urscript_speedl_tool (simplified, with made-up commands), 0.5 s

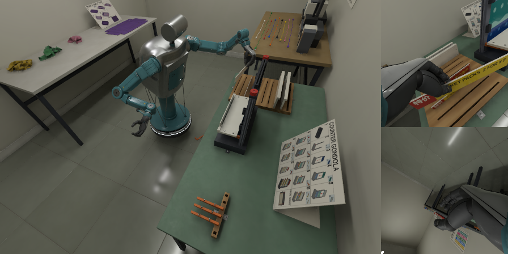R -416 829 749, -38 -49 -78, 3 84 -54, 36, tips 15 21 124, 24 72 125, 6 73 125. L 399 690 1250, -21 94 -28, -82 -1 57, 0, tips 15 -39 124, 24 -54 126, 6 -54 125. Base. Camera 1600, -4 74 67, 100 5 0

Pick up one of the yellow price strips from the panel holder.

right: speedl(in_tool([-0.113, -0.051, -0.107, 0.43, -0.57, 0.12]), a=5)
right: rq_move(159)
right: set_thumb([0.000, 0.000, 0.000])
right: set_index([0.000, 0.000, 0.000])
right: set_middle([0.000, 0.000, 0.000])
left: speedl(in_tool([0.000, 0.000, 0.000, 0.00, 0.00, 0.00]), a=5)
left: rq_move(255)
left: set_thumb([0.000, 0.000, 0.000])
left: set_index([0.000, 0.000, 0.000])
left: set_middle([0.000, 0.000, 0.000])
set_base([0.000, 0.000, 0.000])
